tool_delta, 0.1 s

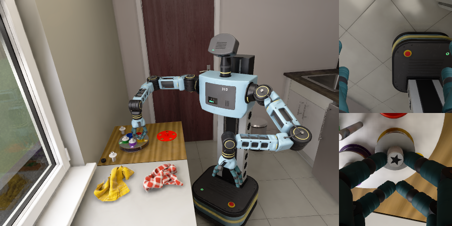R -242 702 1187, 0 100 0, 94 0 33, 16, tips 19 -16 131, 19 16 132, -19 8 129, -19 -7 129. L 235 774 846, 0 100 0, -76 0 65, 112, tips 19 66 131, 19 -66 131, -19 -66 131, -19 66 131. Base. Camera 1493, -3 42 91, 100 8 0

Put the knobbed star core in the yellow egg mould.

R501499485500500500515t500490500i500510499m500513501r500487501 L500500500500500500500 B500500500
